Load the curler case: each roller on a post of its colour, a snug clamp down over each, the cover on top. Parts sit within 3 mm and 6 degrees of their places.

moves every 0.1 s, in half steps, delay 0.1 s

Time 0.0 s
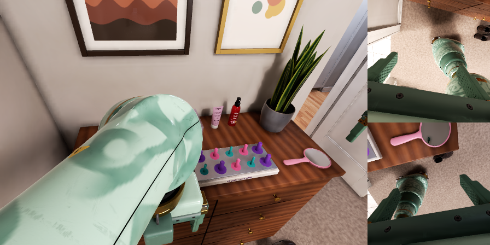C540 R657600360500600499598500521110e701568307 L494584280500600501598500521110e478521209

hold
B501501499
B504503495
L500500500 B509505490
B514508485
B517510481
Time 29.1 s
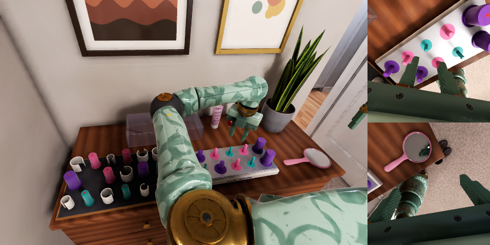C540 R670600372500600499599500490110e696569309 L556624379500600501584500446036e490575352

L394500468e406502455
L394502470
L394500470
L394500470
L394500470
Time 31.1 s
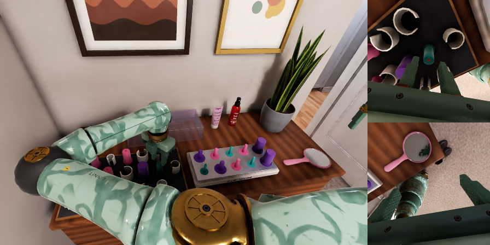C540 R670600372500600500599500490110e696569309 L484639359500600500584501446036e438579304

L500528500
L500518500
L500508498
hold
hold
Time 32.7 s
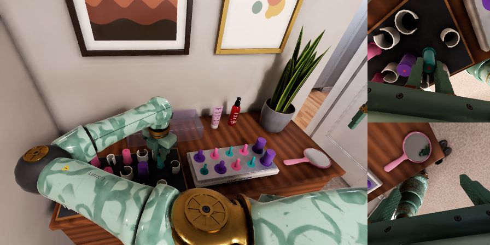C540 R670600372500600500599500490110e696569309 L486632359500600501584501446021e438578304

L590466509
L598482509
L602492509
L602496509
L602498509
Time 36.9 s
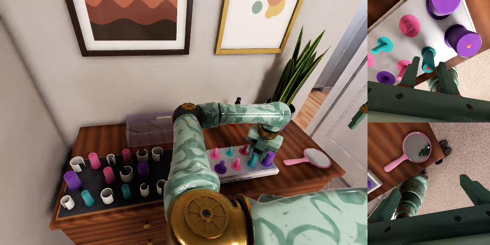C540 R670600372500600499599500490110e696569309 L578638369500600500584501446034e508583354

L492444499e492468501
L470448495
L439464491
L415480489498500500518
L403490487
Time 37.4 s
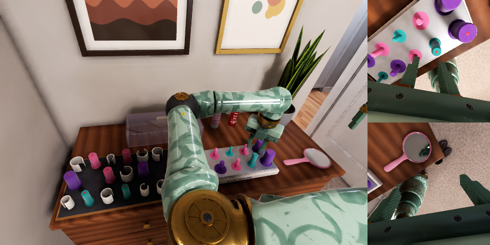C540 R671600372500600499599500490110e696569309 L571626368500600501584500446034e501575354

L397496486e403504471
L397500486e403508463
L397502486e410506458
L397502486e409506450
L395502486e411506442
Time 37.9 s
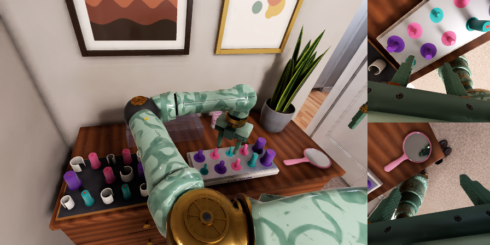C540 R670600372500600500599500490110e696568309 L544624365501600500584500446052e474575345

L395500486
L397500486
L396500488
L397500486
L397500486
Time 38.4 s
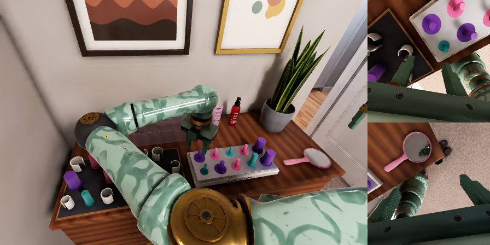C540 R670600372500600500599500490110e696569309 L515624361501600500584500446052e452576327

L396500488
L399500487
L399502487
L398506489
L409522488
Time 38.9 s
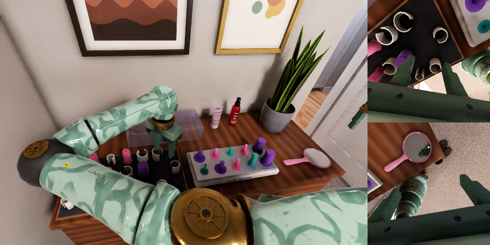C540 R670600372500600499599500490110e696569309 L486625357501600500584500446052e438576304

L428544492
L452552494
L476546496
L492532499
hold
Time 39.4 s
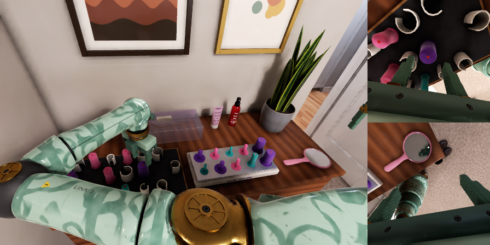C540 R670600372500600499599500490110e696569309 L469635355500600500584500446052e435576292

hold
hold
hold
L500508498
L502520498
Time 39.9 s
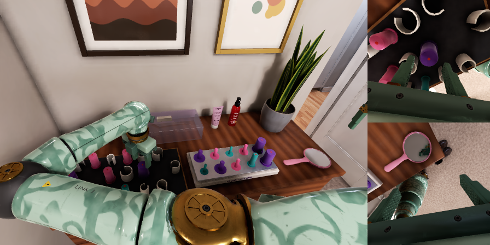C540 R670600372500600500599500490110e696569309 L469637355500600500584500446052e435576292

L502528498
L500532500
L500526500
L500518498
L500510498
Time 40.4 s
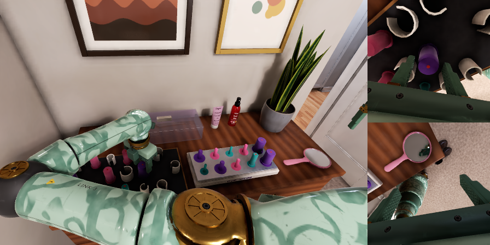C540 R670600372500600499599500490110e696569309 L469645355500600500584500446052e435577293

L500502500
hold
L500498500500500500460
L500498500500500500460
L500498500500500500460
L500500498500500500490
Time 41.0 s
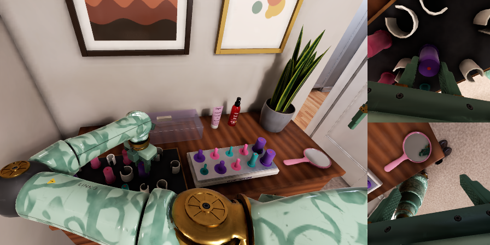C540 R670600372500600500599500490110e696569309 L469646355500600500584500446037e435577293

L500496498500500500490
L500476498500500500490
L500452500
L508430501
L520420501
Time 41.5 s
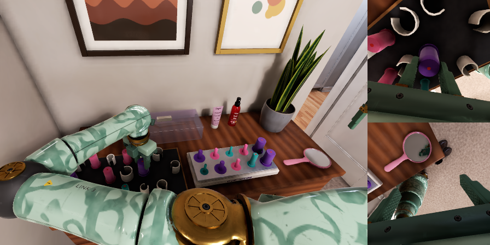C540 R670600372500600499599500490110e696569309 L469638355500600500584500446037e435576292

L550430503
L580448506
L598468509500500500500
L604484508e529500578
L606492506
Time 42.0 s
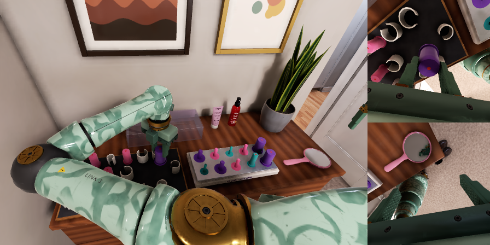C540 R670600372500600499599500490110e696569309 L489624357500600500584500446037e438577303

L606496506
L606500508
L606500508
L606500508
L606500508
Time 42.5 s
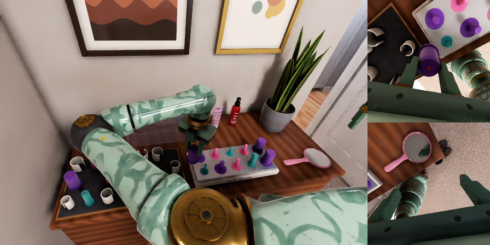C540 R670600372500600499599500490110e696568309 L518623359499600500584500446037e452576327

L604502508
L598504507
L574506505
L548508502
L522506502
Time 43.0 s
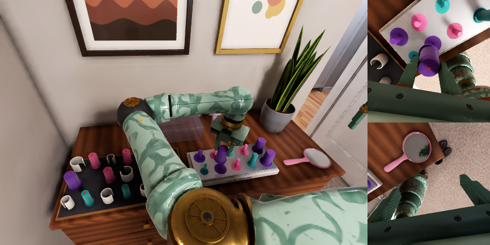C540 R671600372500600499599500490110e696568309 L543625361499600500584500446037e473575344

hold
hold
hold
L501504496
L501510496
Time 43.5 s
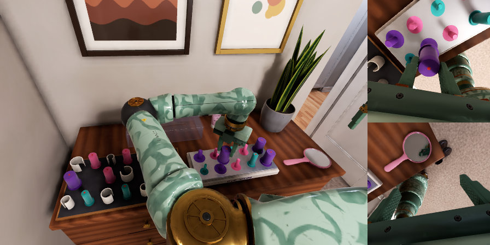C540 R670600372500600499599500490110e696568309 L545626362500600500584500446037e475575346

L500516498
L498522498
L498532498
L500538498
L500536500e502532498
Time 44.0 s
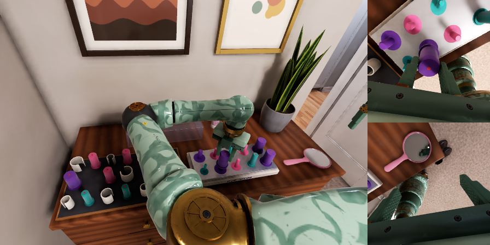C540 R670600372500600499599500490110e696568309 L545632361500600500584500446037e475579346

L500532498e499532496
L500522498
L500514498
hold
hold
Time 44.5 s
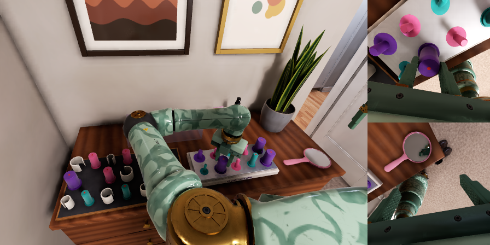C540 R670600372500600500599500490110e696568309 L545639361500600500584500446037e475586345

L500500498500500500513
hold
hold
hold
L500496500
L500478500
